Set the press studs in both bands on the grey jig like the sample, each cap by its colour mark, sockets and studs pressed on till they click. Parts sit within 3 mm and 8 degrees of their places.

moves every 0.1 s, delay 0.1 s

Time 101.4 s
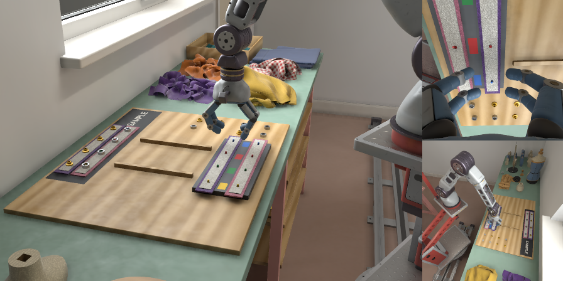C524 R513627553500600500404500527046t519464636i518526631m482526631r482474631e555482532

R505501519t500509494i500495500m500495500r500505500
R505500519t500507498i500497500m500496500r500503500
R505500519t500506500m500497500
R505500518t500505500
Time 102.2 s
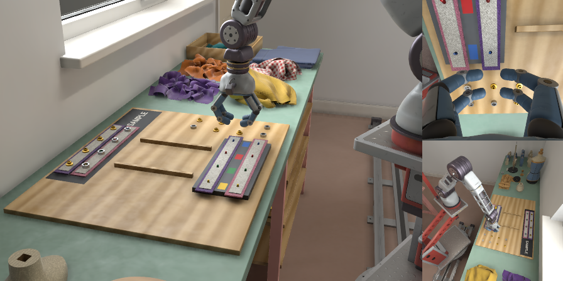C524 R518627570500600500404500527024t519479630i518519630m482519630r482481630e559484541

R505500519t500501501i500502501m500502501r500498501
R505500519
R505500518
R504500517
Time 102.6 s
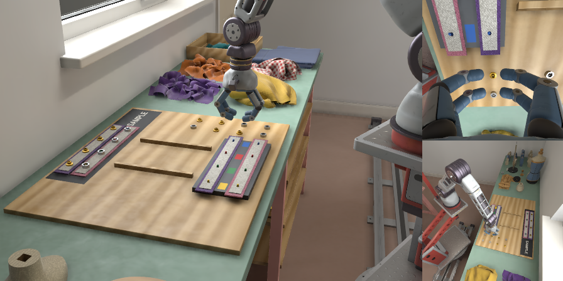C524 R520627579500600500404500528025t519479631i518520630m482520631r482480630e561485546

R504500515
R503501512
R502500509
R501500506
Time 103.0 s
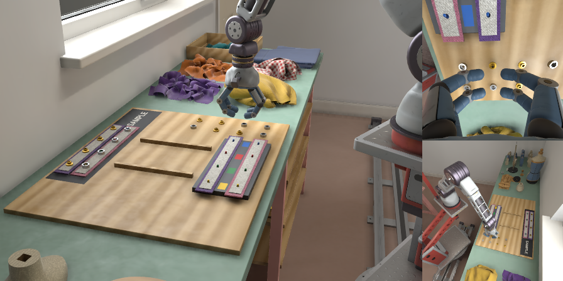C524 R521627584500600500404500528025t519479631i518520630m482520631r482480630e562486549

R501503503
R500508501
R500513500
R500518499
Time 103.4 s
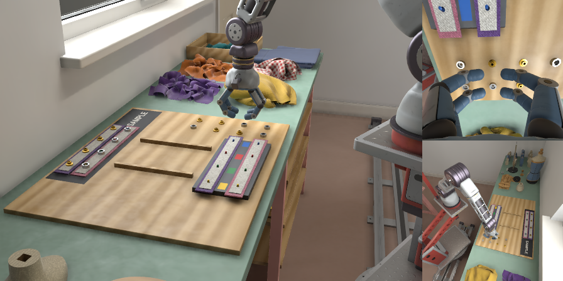C524 R521631584500600500404500528025t519479631i518520630m482520631r482479630e560488550

R500516499
R500511500
R500506500
R500502500
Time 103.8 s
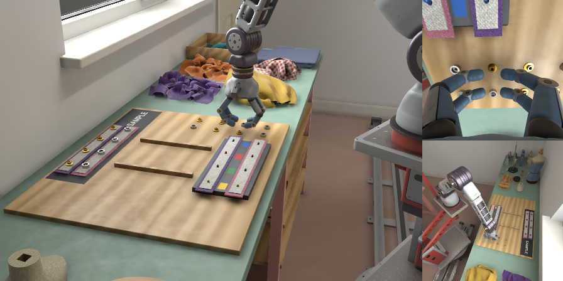C524 R521635584500600500404500528025t519479631i518520630m482520631r482479630e558492552

hold
hold
R500506500
R500511501
R500512501
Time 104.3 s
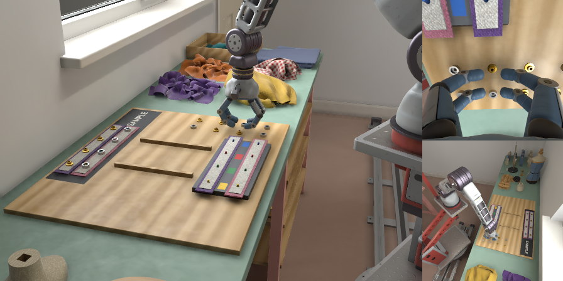C524 R521637584500600500404500528025t519479631i518520630m482520631r482479630e557493553

R500509500t500502500i500498500m500498500r500502500
R500506500t500506500i500495500m500495500r500505500
R500503500
Ri500495500m500495500r500505500
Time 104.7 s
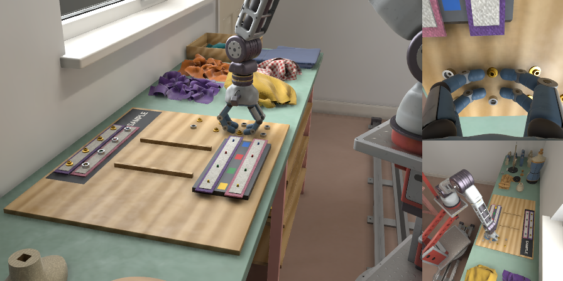C524 R521641584500600500404500527019t519483630i518518630m482518631r482482630e556495554

Rt500502500i500495500m500495500r500505500
Rt500502500
Rt500498500i500499500m500499500r500501500
Rt500500499i500497498m500498498r500502498
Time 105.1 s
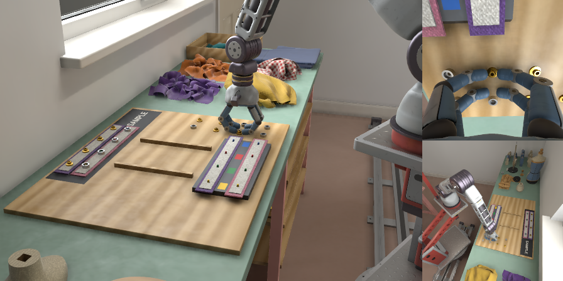C524 R521640584500600500404500527014t519485631i518515631m482513631r482487630e556495554

Rt500502498i500495497m500496497r500504497
Rr500503498
R500497500t500503499i500495498m500496499r500503499
R500492500r500502500
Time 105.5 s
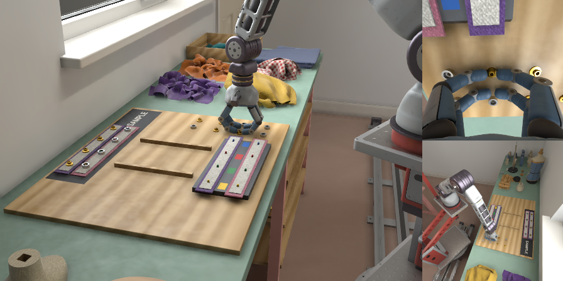C524 R521640584500600500404500528013t519485630i518513630m482509628r482490628e556495554

R500488500t500504499i500494498m500498500r500503500
R500485498t500505498i500493497m500497499r500503499
R497482489t500506498i500492497m500496499r500504499
R494482478t500507497i500491496r500504499
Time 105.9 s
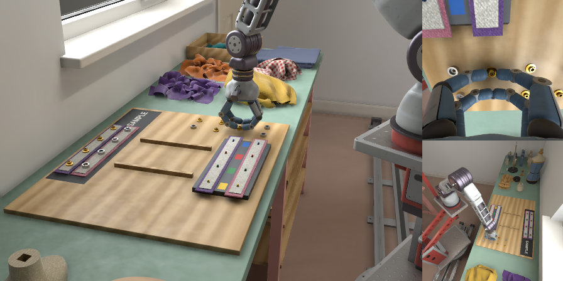C524 R521634582500600500404500528012t519485631i518513630m482506628r482493628e558490551

R490488465t500506498i500491497m500498500r500502500
R488496454t500504498i500493497m500499500r500501500
R486500448i500494497m500501500r500499500
R486500448t500503498i500495498m500502501r500499501
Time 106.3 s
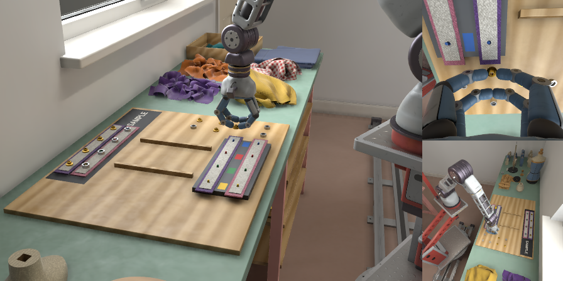C524 R517631567500600501404500528012t519486631i518513631m482506629r482493629e555486539

R486500448499500500500i500496498r500498501
R486500448t500502498m500502501
R486500448t500502499
R486500448r500499501
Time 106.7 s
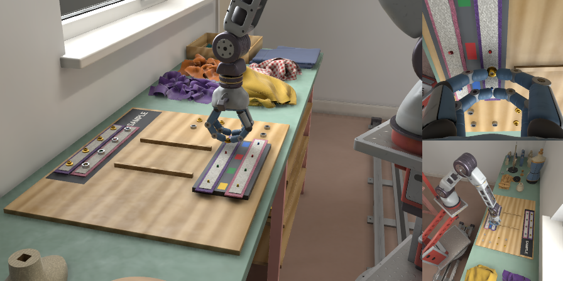C524 R510631541500600500404500528012t519485631i518513631m482509629r482491630e550484525

R486500449i500497498
R486500449t500502499i500497499
R486500450m500501501r500499500
R487500453
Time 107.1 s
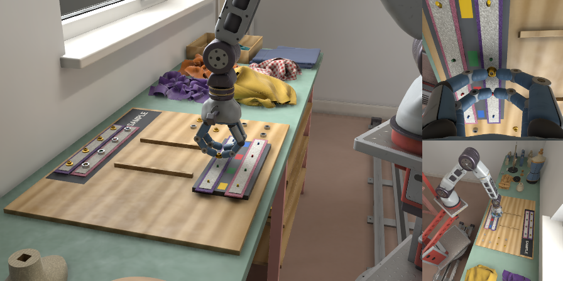C524 R504631521500600500404500528012t519485631i518513631m482509630r482491630e546484511

R489500461
R492502469
R495504480
R497505489
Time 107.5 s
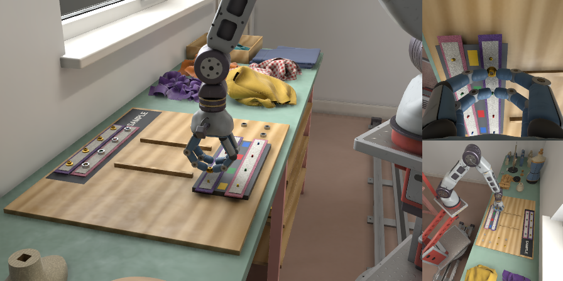C524 R500632504500600500404500528012t519485631i518513631m482510630r482490630e543485502

R499503496
hold
hold
hold
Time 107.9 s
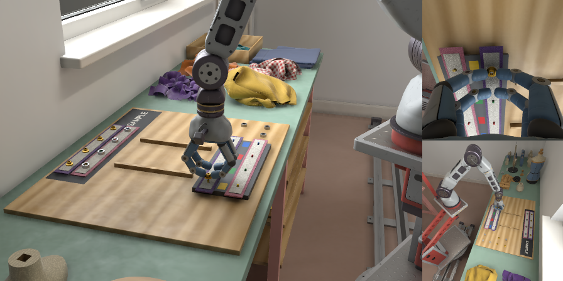C524 R500632503500600500404500528012t519485631i518513631m482510630r482490630e543486502

R500503501
R499506501
R499506500
R500504500t500501499i500498499
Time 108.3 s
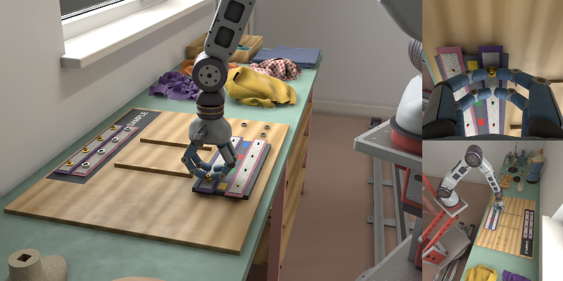C524 R499634504500600500404500528012t519485631i518513631m482510630r482490630e542487502

R500503500t500501500i500499500
R500503500t500499500i500501500
R500502500m500501500r500499500
Rt500498500i500502500m500502500r500498500
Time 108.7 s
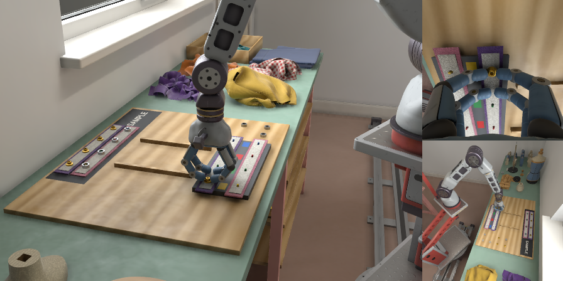C524 R499635504500600500404500528013t519485631i518514632m482510630r482490630e541488502

Rt500497500i500503500m500505500r500495500
Rt500495499i500505499m500508500r500492500
Rt500495499i500506499m500509500r500492500
R500499500t500498499
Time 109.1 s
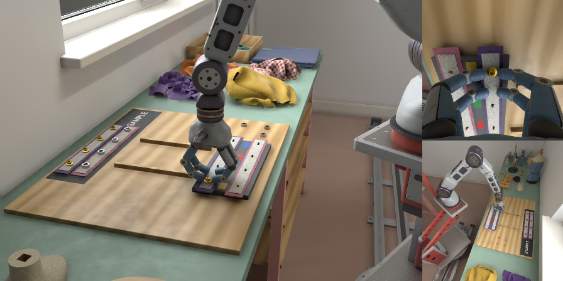C524 R499635504500600500404500528022t519480631i518518631m482517630r482483630e541488502

R500496500
R501493501i500501500
R502491504r500499500
R505491510
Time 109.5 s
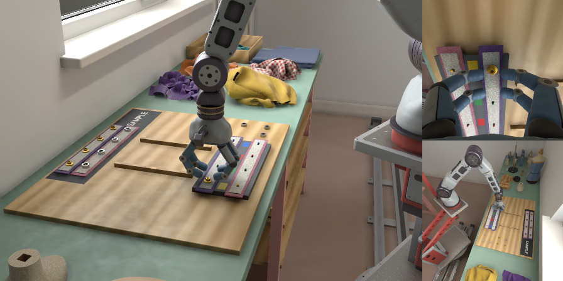C524 R500633504500600500404500528025t519480630i518521631m482520630r482480630e543486502

R510494520
R515498530
R520499539
R523499545
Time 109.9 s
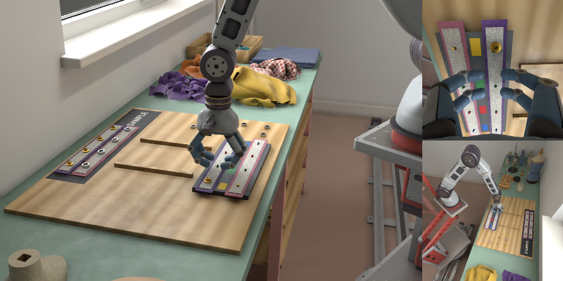C524 R506631517500600500404500528025t519480630i518521631m482521630r482480630e546483510

R524500548
R525501548
R525500548
R524500547
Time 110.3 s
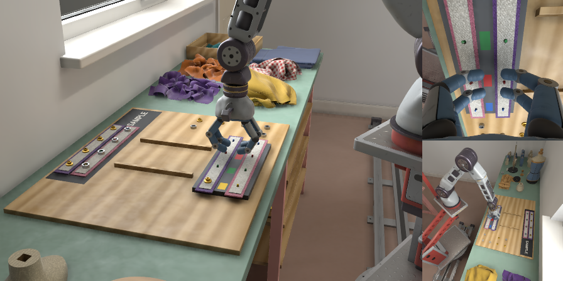C524 R517631538500600499404500528025t519480630i518521631m482521630r482480630e552482525

R524500547
R524500547
R524500548
R523500547
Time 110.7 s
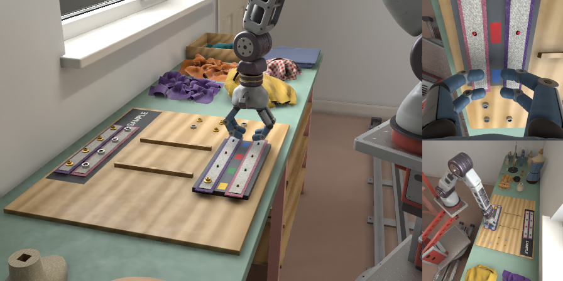C524 R527631559500600499404500527025t519480630i518521631m482521630r482480630e559482538

R523500545
R522501541
R517505534
R512508525
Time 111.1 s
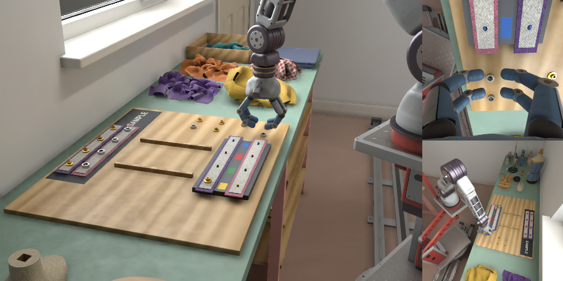C524 R537633578500600499404500528025t519480630i518521631m482521630r482480630e566484550

R506510513
R502509504
hold
R501501500
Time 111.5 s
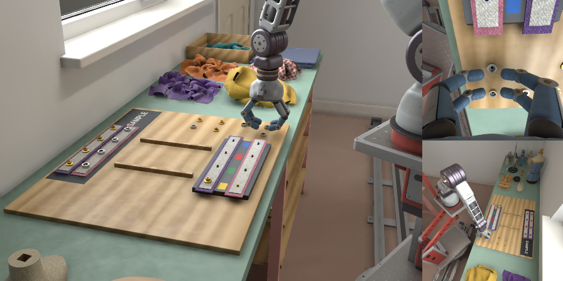C524 R538635580500600500404500527025t519480630i518521631m482521630r482480630e566486553

hold
R500500500
R499501500
R499507499
R500511498
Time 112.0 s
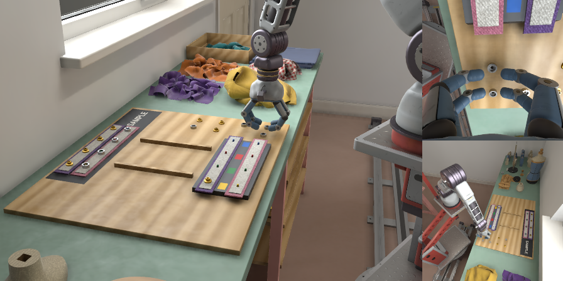C524 R538637580500600500404500528025t519480630i518521631m482521630r482480630e565487554

R500511499
R500509500t500502500i500497500m500498500r500502500
R500505500t500505500i500495500m500495500r500505500
R500502500i500495500
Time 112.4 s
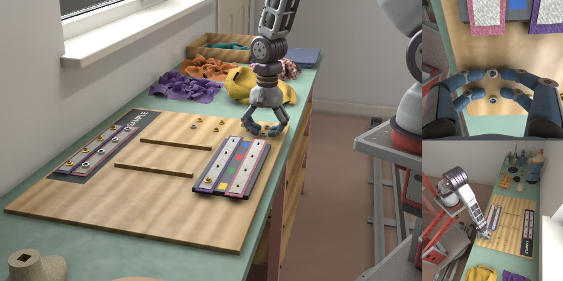C524 R538640580500600500404500528023t519481630i518519631m482520630r482480630e563490555

R500501500i500495500m500495500r500505500
Rt500502500
Rt500499499i500498499m500499499r500501499
Rt500501499i500495498m500497498r500503498
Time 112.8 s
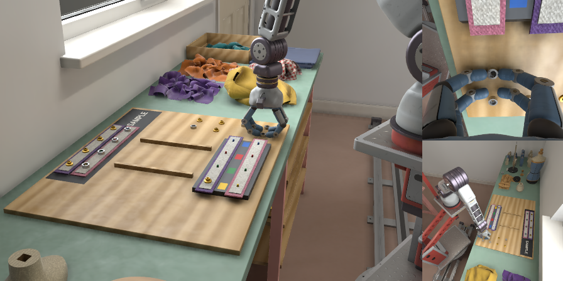C524 R538641580500600500404500528016t519484630i518516631m482515630r482486630e563490555

Rt500503498i500492496m500494497r500506497
Rt500504498m500494497r500506497
R500499500t500506498i500492497m500494498r500506498
R500496500t500505499i500494499m500497500r500502500
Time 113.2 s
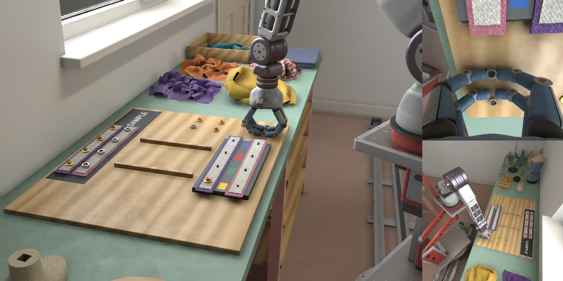C524 R538641580500600500404500528014t519484630i518514630m482509627r482492627e563490555

R500491500t500503500i500497500m500501502r500498502
R500487499t500501499i500497499m500503502
R499485496
R496483488
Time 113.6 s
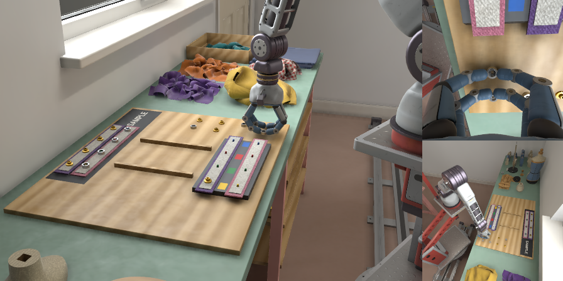C524 R538636579500600500404500528014t519484630i518514631m482509629r482490629e565486553

R493483476t500502499
R490489462i500498499m500501501r500499501
R487496452
R486500448
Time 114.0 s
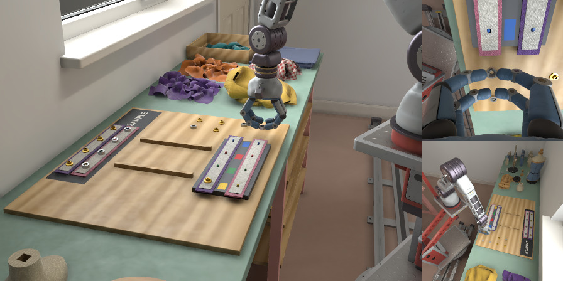C524 R535631566500600500404500528014t519484630i518514631m482511629r482489629e563481542

R486500448t500501500m500501500r500499500
R486500448
R486500448
R486500448t500503499
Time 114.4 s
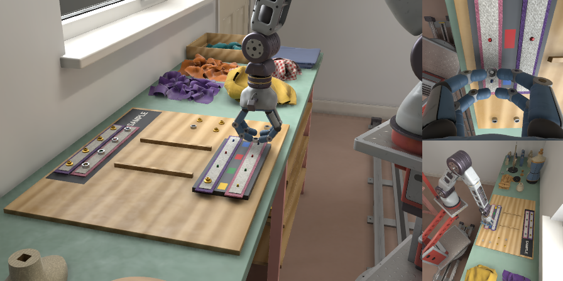C524 R529631544500600500404500528015t519484631i518514631m482511630r482489630e556479527

R486500449i500497498m500499499r500501499
R486500449t500504498i500496498m500498499r500502499
R486500449t500503499r500502500
R487500450
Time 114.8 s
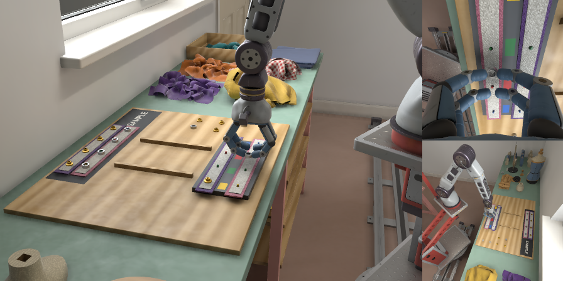C524 R522631521500600501404500528014t519485630i518514631m482511629r482490629e552479512

R488500454
R489501462
R492502472t500502499i500496499m500501501r500499500
R495504482i500497499
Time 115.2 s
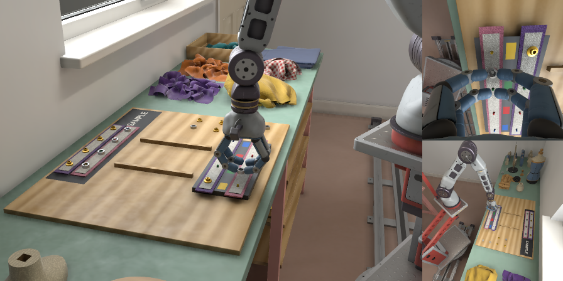C524 R517631501500600500404500528014t519485631i518514631m482510629r482490629e549480500

R497505491
R499503497r500499500
Rm500501500
R500500500t500501499i500498499
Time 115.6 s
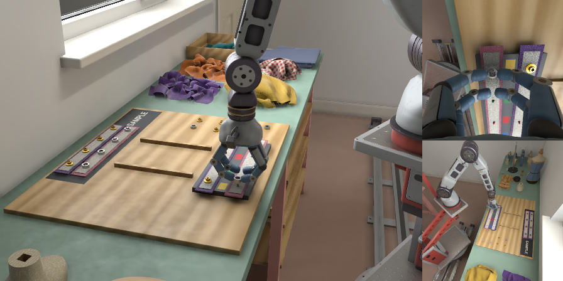C524 R516632499500600500404500528014t519485631i518514631m482511630r482489629e548481499

hold
R500501500
R500504501t500502499i500497499
R500506501t500503499
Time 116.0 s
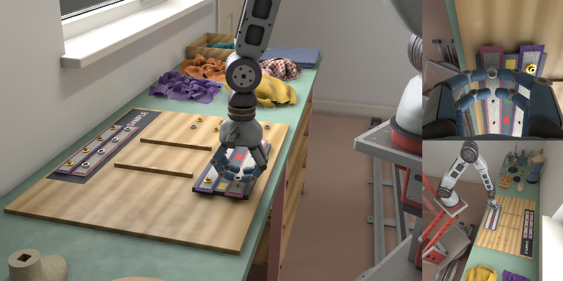C524 R516633499500600500404500528015t519484631i518515631m482511630r482489629e547481499

R500506500m500499500
R500504500t500502499i500498499
R500503500t500500499i500499500m500499500
R500502500t500499500i500501500m500501500
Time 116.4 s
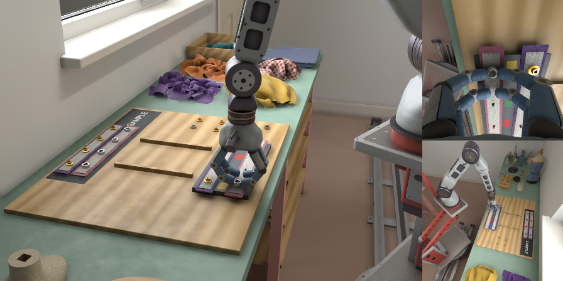C524 R516635499500600500404500528015t519485631i518515631m482511630r482489629e546483499

R500502500t500499500m500502500r500499500
Rt500498500m500503500r500498500
Ri500501499
Rt500496500i500504500m500504500r500495500
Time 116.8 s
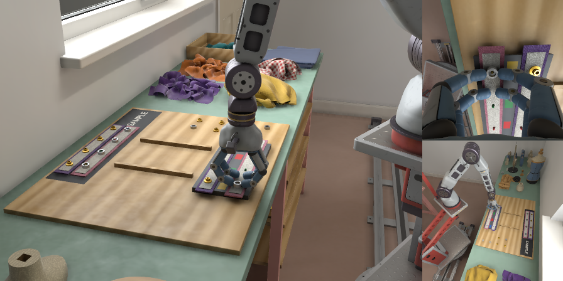C524 R516636499500600500404500528017t519483631i518516631m482513630r482488629e545483499

Rt500496500i500505500m500507501r500493501
R500497500t500498500i500504500r500493501
R500494500
R501492502
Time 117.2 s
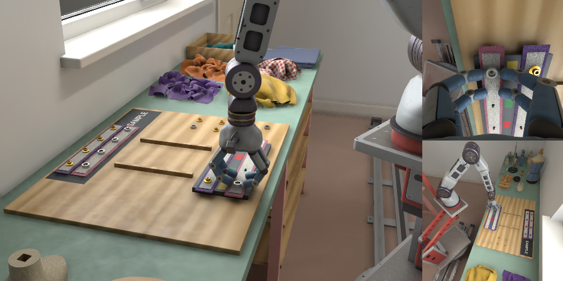C524 R516634499500600500404500528025t519479631i518520631m482519630r482481630e546482499

R502491506m500501500
R504492515
R507495526
R510498537
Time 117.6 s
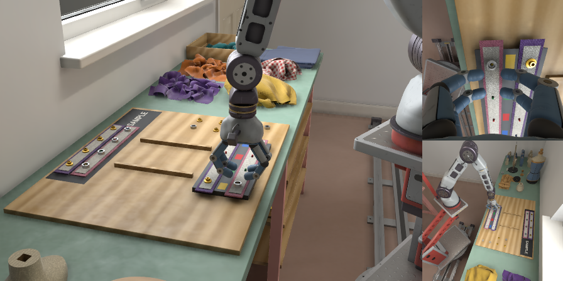C524 R518631504500600500404500528025t519479631i518521631m482520630r482480630e549479503

R512499546
R514500551
R515500552
R515500552
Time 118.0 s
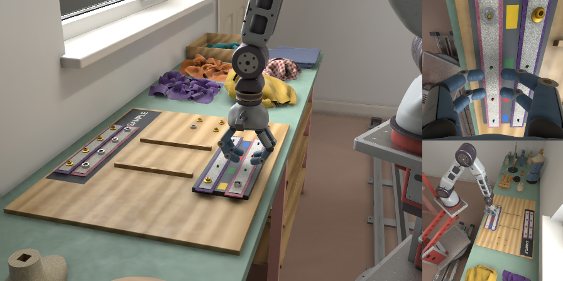C524 R524631527500600499404500528025t519479631i518521631m482520630r482480630e553479519

R514500552
R514500552
R514500552
R514500552
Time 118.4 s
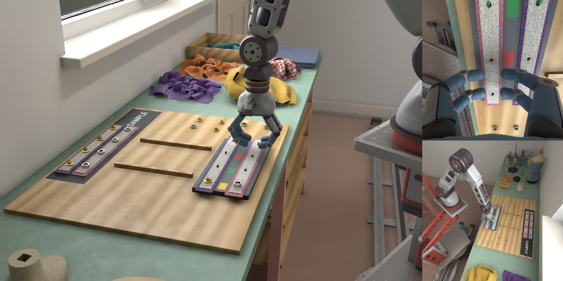C524 R529631547500600499404500528025t519479631i518521631m482520630r482480630e559480534

R515501552
R514500552
R514500552
R514500551
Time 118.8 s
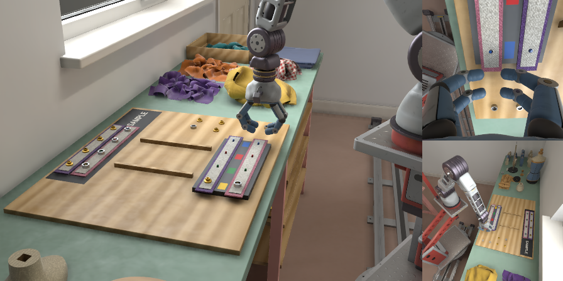C524 R536631570500600499404500528025t519479631i518521631m482520630r482480630e566482547

R513501549
R511503542
R509505534
R506508521
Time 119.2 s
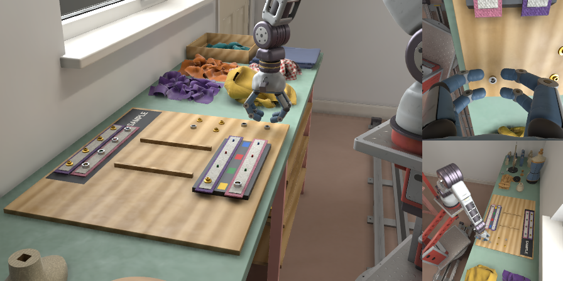C524 R542632591500600499404500528025t519479631i518521631m482520630r482480630e571486558

R503510510
R501508503
R500504500
hold
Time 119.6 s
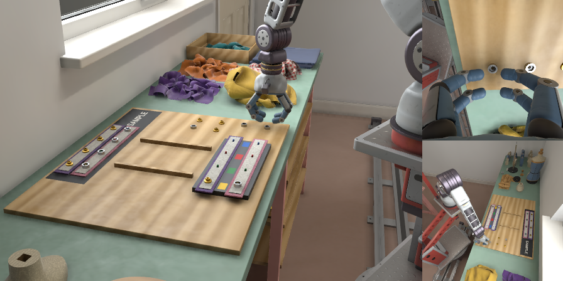C524 R542635594500600500404500528025t519480631i518521631m482520630r482480630e570489560

hold
hold
R500505500
R500511500
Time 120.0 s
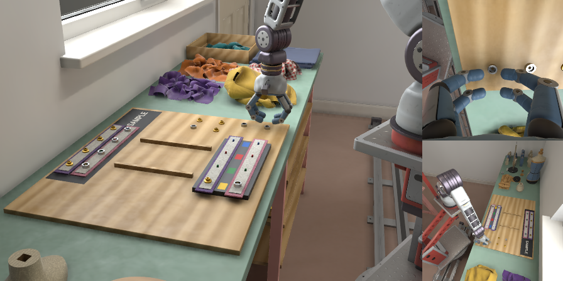C524 R542637594500600500404500528025t519480631i518521631m482520630r482480630e570490561

R500512500
R500509501t500502500i500498500m500498500r500501500
R500505501t500505500i500495500m500495500r500505500
R500503500t500505500i500495500
